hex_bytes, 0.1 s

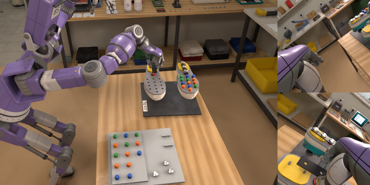R 73 718 1179, 0 100 0, 100 0 4, 19, tips 16 27 125, 24 61 125, 6 61 125, -10 42 56. L -223 553 1521, 0 100 0, -100 0 -10, 96, tips 15 12 123, 21 -106 124, 4 -106 125, -13 -107 122. Base. Camera 911, -1 60 80, 100 1 0

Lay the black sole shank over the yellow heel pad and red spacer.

87A7F685F800800800F3A800800800800800800800800800800800800800800800800800800000800800800800800800800800800800800800800800800
